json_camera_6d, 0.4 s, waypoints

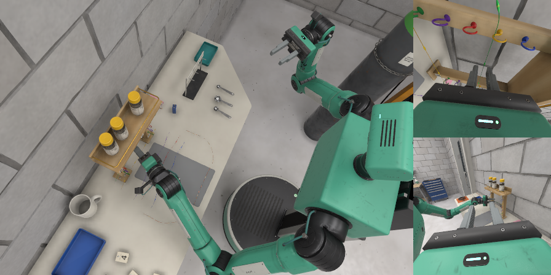R 244 -277 944, -80 55 -23, -60 -78 19, 35. L -277 39 1064, -67 -67 32, -2 -42 -91, 20. Base. Camera 2044, 9 -39 -92
{"right": {"position": [0.244, -0.277, 0.944], "rotation": [0.077, -0.288, -0.955, -0.595, -0.782, 0.187], "gripper": 0.035}, "left": {"position": [-0.277, 0.039, 1.064], "rotation": [-0.740, 0.615, -0.272, -0.017, -0.422, -0.906], "gripper": 0.020}, "base": [0.000, 0.000, 0.000]}

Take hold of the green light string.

{"right": {"position": [0.244, -0.276, 0.944], "rotation": [0.079, -0.288, -0.954, -0.596, -0.781, 0.186], "gripper": 0.035}, "left": {"position": [-0.279, 0.038, 1.064], "rotation": [-0.741, 0.615, -0.270, -0.014, -0.416, -0.909], "gripper": 0.014}, "base": [0.000, 0.000, 0.000]}
